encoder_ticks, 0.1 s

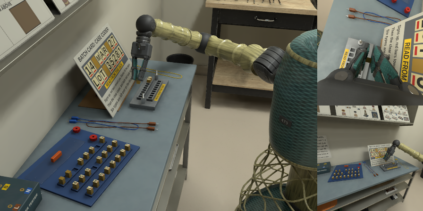R joints 148 104 57 119 103 87 -21, 546 -546 125, 39 36 -85, 68 -74 0, 15. Torso joints 450. Base. Camera 1295 830 939, -45 -72 -52, -85 53 1
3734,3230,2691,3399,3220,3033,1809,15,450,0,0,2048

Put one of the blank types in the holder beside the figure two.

3737,3293,2739,3401,3221,3112,1765,8,450,0,0,2048
